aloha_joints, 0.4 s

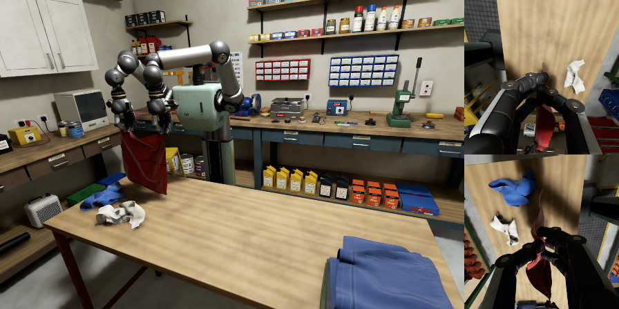R joints 139 8 -128 80 -73 53 -28, 566 -88 1175, -1 0 -100, -100 -2 1, 0, tips 0 -5 142, 23 3 144, 0 12 147, -23 4 144. L joints 142 13 -130 84 -72 52 -27, 559 124 1180, -1 0 -100, 100 3 -1, 0, tips 0 2 142, 23 2 144, 0 -14 149, -23 1 144. Torso joints 717. Base. Camera 1333 844 1463, -83 -42 -37, -43 90 -5
[2.476, 0.225, -2.264, 1.474, -1.264, 0.911, -0.471, 0.00, 0.000, 0.002, 0.142, 0.023, 0.002, 0.144, 0.000, -0.014, 0.149, -0.023, 0.001, 0.144, 2.433, 0.141, -2.228, 1.400, -1.278, 0.918, -0.487, 0.00, 0.000, -0.005, 0.142, 0.023, 0.003, 0.144, 0.000, 0.012, 0.147, -0.023, 0.004, 0.144, 0.717, 0.000, 0.000, 0.000]

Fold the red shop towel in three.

[2.483, 0.214, -2.274, 1.460, -1.267, 0.926, -0.497, 0.00, 0.000, -0.007, 0.138, 0.023, 0.002, 0.144, 0.000, 0.002, 0.143, -0.023, 0.001, 0.144, 2.445, 0.132, -2.243, 1.394, -1.267, 0.937, -0.493, 0.00, 0.000, 0.002, 0.138, 0.023, 0.002, 0.143, 0.000, 0.001, 0.143, -0.023, 0.004, 0.144, 0.716, 0.000, 0.000, 0.000]
